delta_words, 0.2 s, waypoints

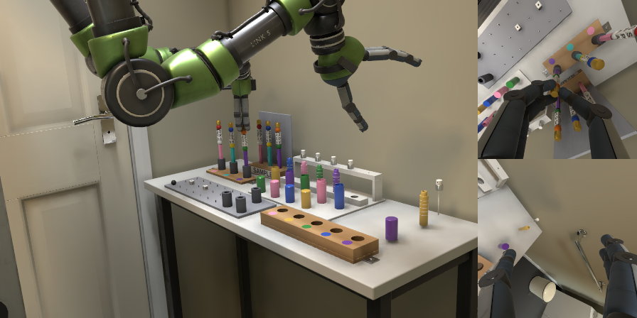R 267 116 927, 77 58 26, 61 -79 -5, 126, tips 0 -75 146, 12 74 147, -12 74 147. L -2 249 1438, -1 100 -1, 13 1 99, 0, tips 0 9 145, 12 -10 146, -12 -6 146. Base. Camera 416, -2 24 97, 100 7 0

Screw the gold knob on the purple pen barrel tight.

R right 0i500500500m500500500 L right 1 cw 32 tipright 1 close 1t500494497i500506497m500504498 B500500500
